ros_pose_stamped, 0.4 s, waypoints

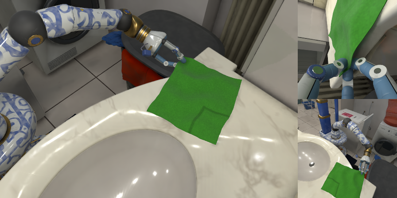R 712 -307 870, 33 -88 -35, 7 39 -92, 1, tips 0 -7 148, 7 6 148, -8 5 148. Camera 187 -677 1552, 40 39 -83, 74 -67 3
pose: {position: {x: 0.7121, y: -0.3066, z: 0.8705}, orientation: {x: -0.063, y: 0.819, z: -0.547, w: 0.161}}
gripper: {position: 0.0011}
thumb: {thumb_x: 0.0000, thumb_y: -0.0072, thumb_z: 0.1481}
index: {index_x: 0.0071, index_y: 0.0058, index_z: 0.1483}
middle: {middle_x: -0.0076, middle_y: 0.0054, middle_z: 0.1482}

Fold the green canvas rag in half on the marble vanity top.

pose: {position: {x: 0.7056, y: -0.3180, z: 0.9111}, orientation: {x: 0.190, y: 0.808, z: -0.490, w: 0.266}}
gripper: {position: 0.0000}
thumb: {thumb_x: 0.0000, thumb_y: 0.0063, thumb_z: 0.1412}
index: {index_x: -0.0077, index_y: -0.0044, index_z: 0.1392}
middle: {middle_x: 0.0069, middle_y: -0.0040, middle_z: 0.1385}
